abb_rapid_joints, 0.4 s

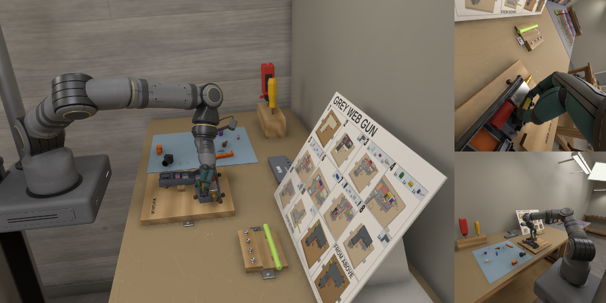R joints 54 57 73 91 101 -99 -66, 478 -135 47, -20 10 -97, 0 -99 -10, 12, tips 13 22 105, 13 56 105, 6 37 54. Torso joints 525. Base. Camera 477 -1007 535, 6 91 -42, 99 -10 -6
MoveAbsJ [53.9,57.4,72.6,90.7,100.6,-98.5,-66.0], vmax, fine, tool0;
g_MoveTo 12.3;
Set_thumb [13.0,21.7,104.6];
Set_index [13.1,56.0,105.4];
Set_middle [5.7,37.3,54.2];
Set_torso [525.4];
Set_base [0.0,0.0,0.0];

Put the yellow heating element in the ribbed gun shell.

MoveAbsJ [53.5,57.8,72.1,89.9,100.2,-98.3,-66.5], vmax, fine, tool0;
g_MoveTo 0.0;
Set_thumb [13.7,28.9,103.2];
Set_index [13.7,49.2,104.3];
Set_middle [5.7,36.8,54.5];
Set_base [0.0,0.1,0.0];
